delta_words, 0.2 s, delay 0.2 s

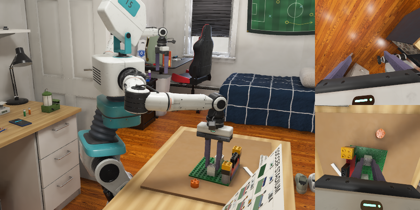R 225 552 1064, 1 100 0, -89 1 46, 30. L 33 343 2056, 0 100 0, 41 0 -91, 128. Base. Camera 610, 0 28 96, 100 -1 0

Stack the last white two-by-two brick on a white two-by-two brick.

R down 9 tipaway 0 close 30 L right 1 near 1 tipaway 0 B500500500
